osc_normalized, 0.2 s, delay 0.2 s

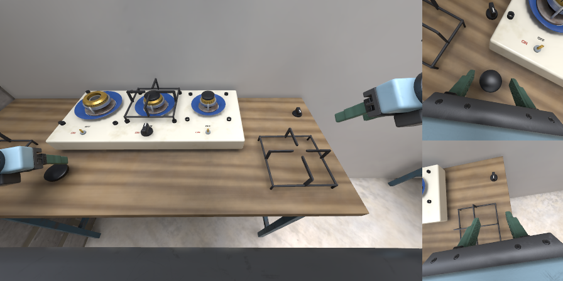R 461 -324 177, 49 3 -87, 8 -100 1, 56. L 406 445 53, 48 14 -87, 26 -96 -1, 77. Base. Head 0 52. Camera 201 0 419, 62 0 -79, 0 -100 0

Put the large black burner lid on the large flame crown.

[0.000, 0.000, 0.000, 0.000, 0.000, 0.000, -0.02, -0.003, -0.003, -0.066, 0.000, 0.000, 0.000, -0.37, 0.000, 0.000, 0.000, 0.000, 0.000]
